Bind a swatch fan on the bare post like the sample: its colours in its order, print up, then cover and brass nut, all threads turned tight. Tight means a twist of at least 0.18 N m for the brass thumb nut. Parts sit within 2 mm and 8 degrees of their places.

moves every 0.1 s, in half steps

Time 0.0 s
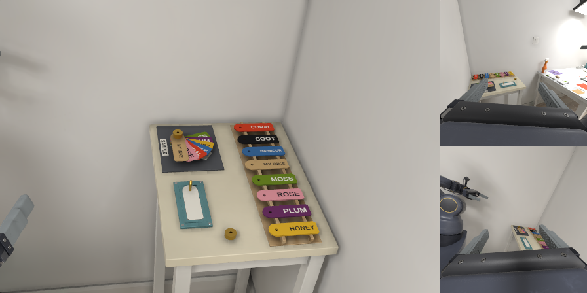C536 R439611371509507599592461494110e372560311 L394626482598507481481502402110e288602435

hold
B505500500
B518500500
B534500500
B546500500
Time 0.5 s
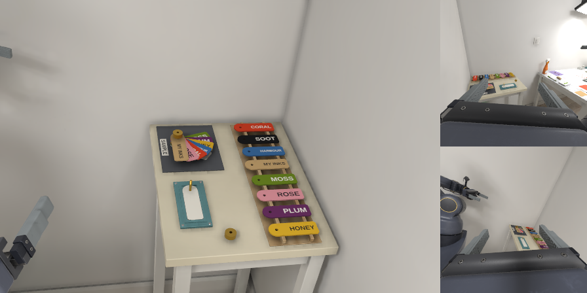C536 R448611371509507599592461494110e379560311 L403626482598507481481502402110e295602435

B551500500
B549500499
B541500499
B526500500
hold
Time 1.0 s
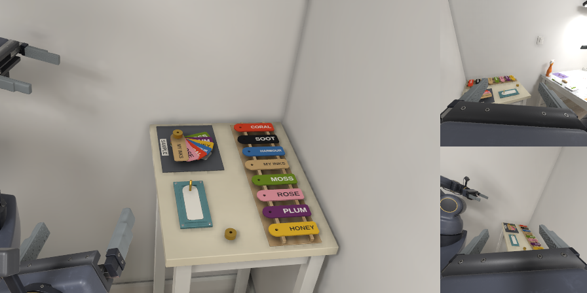C536 R471612370509507599592462494110e402560309 L425626481598508480480502402110e318602434

hold
hold
hold
hold
hold
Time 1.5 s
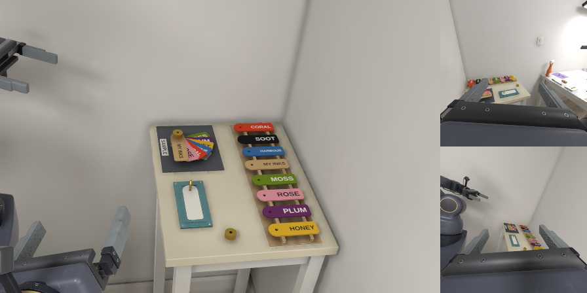C536 R469611370509507599592461494110e402560310 L424626481598507481480502402110e318602434

hold
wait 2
L502500501498500499500
L506498502496502501500
L512498501496502501500e507482519
L516498502494504500500e509476526
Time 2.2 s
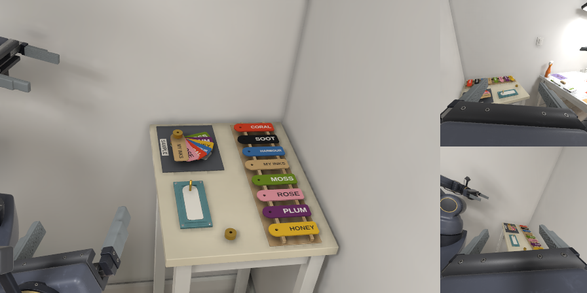C536 R469611370509507599592461494110e402560309 L425626481598507480480500402110e319601436

L518498501489504501500e513476529
L522498502487504502500e515470533
L528498504487504502500e520464541
L532498505487506502500e524462546
L536500504484506504500e529460550
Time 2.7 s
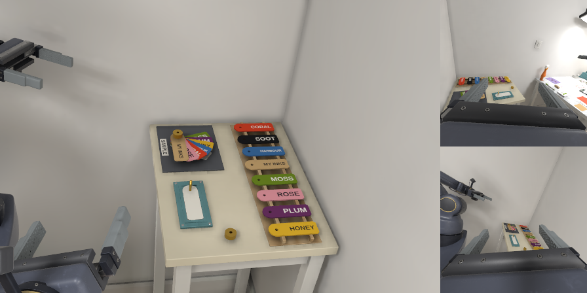C536 R469611370509507599592461494110e402560309 L432626482596506474475488404110e324592446

L541502503482504505500e537456552
L545504504481504507500e543452554
L549508504481504509500e551450556
L551512502483502510500e559450554
L556516499482502512500e568450553
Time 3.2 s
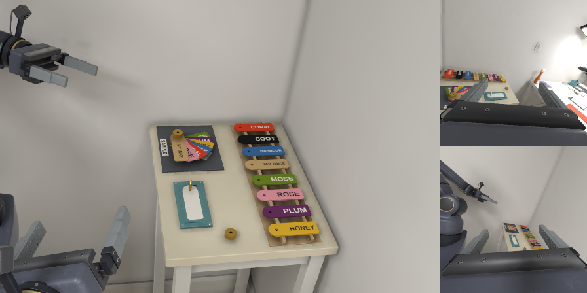C536 R469611370509507599592461494110e402560309 L444627483595509469473470408110e337579461

L558520500484500514500e576452549
L559522498485500517500e584452542
L559528496485500517500e593454539
L560534494487498517500e599458532
L560538492490496520500e604460521
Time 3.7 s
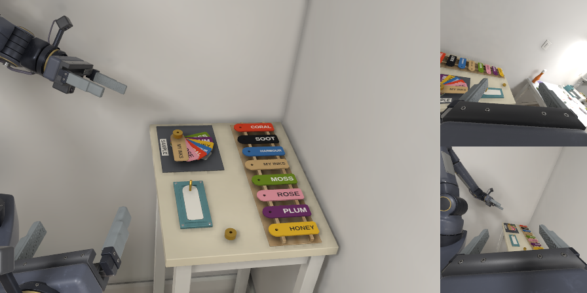C536 R469612370509507599592461494110e402560310 L461635482593519467479454414110e361567472

L559540490494494521500e607462512
L557544489496494522500e612468503
L554548486500494523500e613474491
L551550488502494523500e614480480
L548548486505494520500e608486470
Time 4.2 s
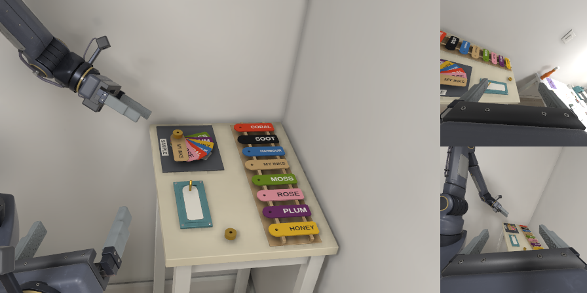C536 R469611370509507599592461494110e402560309 L475646479589535471492448415110e392559471

L543548487509494521500e607490462
R498498499 L539548488511492520500e601494452
L534544489514492516500e595500444
L530542490517494515500e586506437
L527536491517494515500e580510429
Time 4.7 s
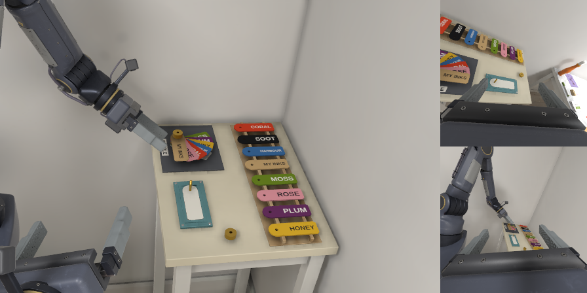C536 R470611370509507599592461494110e402560310 L487659475582553480506457410110e419558457

L525532493517494513500e570514428
L523528492520494510500e563518426
L520524495521494508500e554522426
L518520495519494507500e548524426
L516516496519496505500e539526428
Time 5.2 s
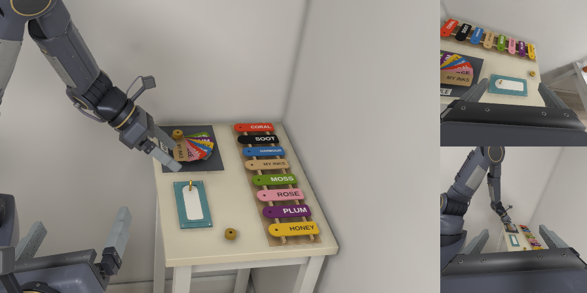C536 R470611370509507599592461494110e402560310 L494668474577564497516476404110e435563438

L516512496520496504500e534528431
L513508498518496503500e526526437
L511504497516498502500e522526444
L511502499515498500500e519526449
L509502498513498499500e513524456
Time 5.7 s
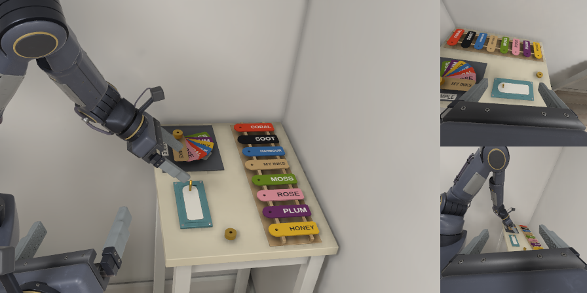C536 R469611370509507599592461494110e402559310 L498670473575566509519493402110e442570421

L507500498511498499500e508520463
L506498500509500498500
L504498501506500500500
Le503510482
L500500500502500501500
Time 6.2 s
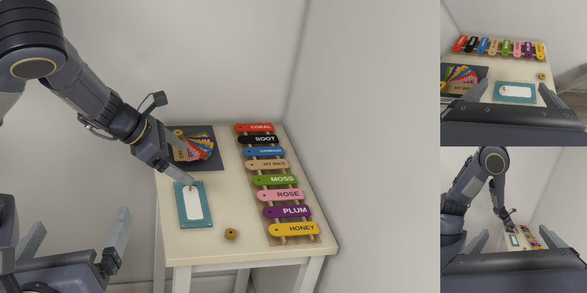C536 R469611370509507599592461494110e402560310 L500670472575565515519500402110e443573414

hold
L498498499
hold
hold
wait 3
L496498501
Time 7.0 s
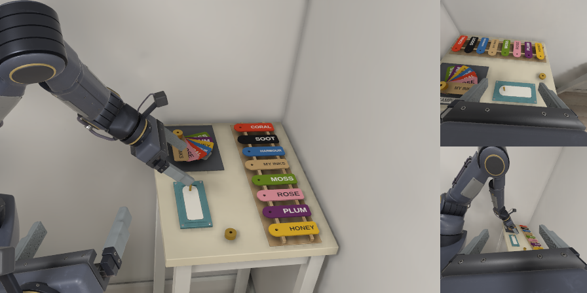C536 R469611370509507599592461494110e402560310 L500670472575565515519500402110e443574413

hold
hold
hold
L523506513500500500460
L551514527500500500460
L568520538500500500460
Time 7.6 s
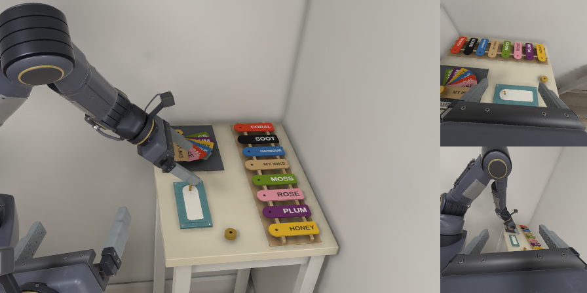C536 R469611370509507599592461494110e402560310 L505671475575565515519500402103e447576415

L577522543500500500460
L581522544499500502460
L579524543499500502471e549540539
L579524543e548546536
L578526539500500500500e544546535
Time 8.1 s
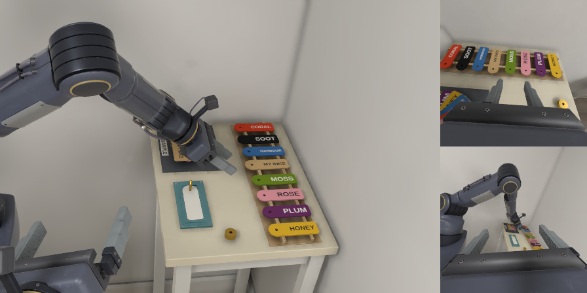C536 R470611370509507599592461494110e402560310 L527679486574566514519500402046e460586426

L572530533e539546532
L564530524e534546526
L549528516e528540518
L535520510e520530512
L517510505
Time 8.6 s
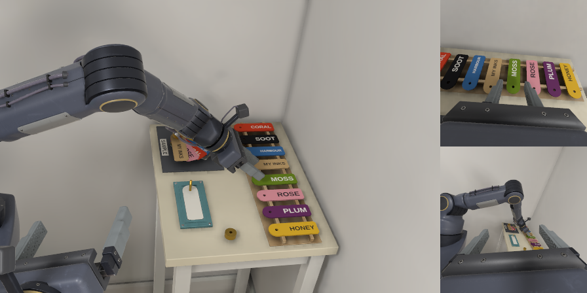C536 R470611370509507599592461494110e402559310 L543686492574566514519500402046e469597433

hold
hold
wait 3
L499496498
hold
hold
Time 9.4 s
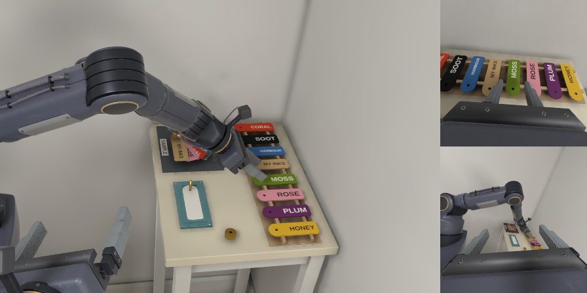C536 R469611370509507599592461494110e402560310 L544687492574566514519500402046e469597433

hold
L506512502
L512524503499500502500
L510528503
L503522503
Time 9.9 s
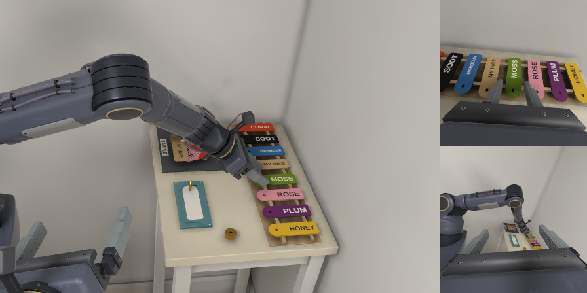C536 R470611370509507599592461494110e402560310 L546692492573567514519500402046e471601434

L499514502
L498506499
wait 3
L498498501500500500481
hold
hold
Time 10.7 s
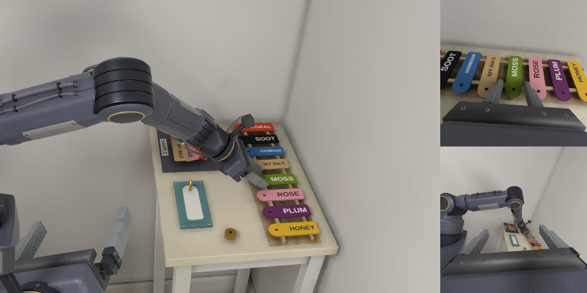C536 R469611370509507599592461494110e402560310 L546693493573567514519500402046e471602434

hold
hold
hold
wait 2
L495468496500510500500e491480504
L488438492500520500500e478456510
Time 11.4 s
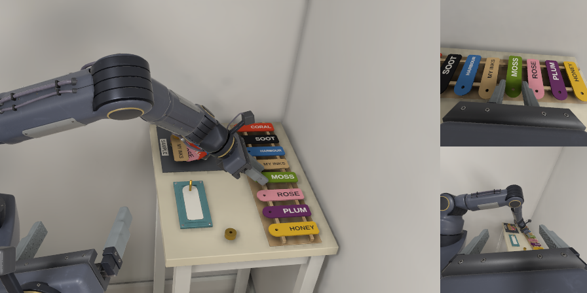C536 R470611370509507599592461494110e402560310 L546689492574567511514500401035e471601434

L476432489500528500500
L468448487500532500500
L466466486500536500500
L466482486500536500500
L465490486498538499500e498496530
